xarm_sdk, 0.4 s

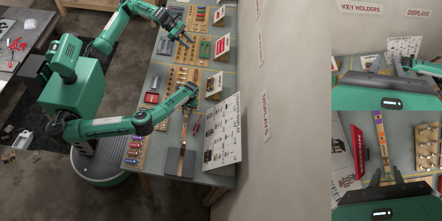R 667 108 80, 0 -18 -98, -100 -1 1, 35. L 623 317 454, 81 -29 -50, -34 -94 0, 37. Base. Camera 651 -632 1299, -8 51 -85, 98 17 1
right.set_servo_cartesian([666.6, 107.7, 79.6, 179.6, -10.5, -89.3])
right.set_gripper_position(274)
left.set_servo_cartesian([623.4, 317.3, 454.1, -179.6, -59.9, -20.3])
left.set_gripper_position(289)
base.move(0.0, 0.0, 0.0)

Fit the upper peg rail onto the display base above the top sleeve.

right.set_servo_cartesian([667.0, 99.9, 44.8, 179.6, -10.5, -89.3])
left.set_servo_cartesian([623.4, 317.2, 454.1, -179.5, -59.9, -20.4])
base.move(0.0, 0.1, 0.0)
